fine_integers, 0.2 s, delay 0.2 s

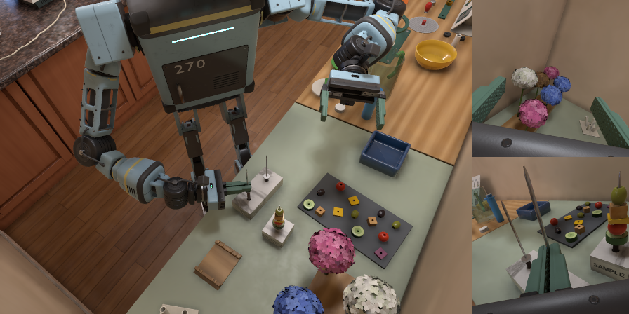R 432 13 116, 12 98 -16, 99 -13 0, 3. L 519 241 413, 89 -46 -7, -45 -89 9, 110. Base. Camera 941 -107 972, -59 11 -80, 28 96 -7
43162,1303,11552,-14248,-12535,-12154,280,51860,24086,41309,20111,-3975,18416,11000,0,0,0

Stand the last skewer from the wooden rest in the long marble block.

43231,1335,11165,-14256,-12538,-12160,0,51847,24115,41320,20109,-3976,18416,11000,-13,-18,1
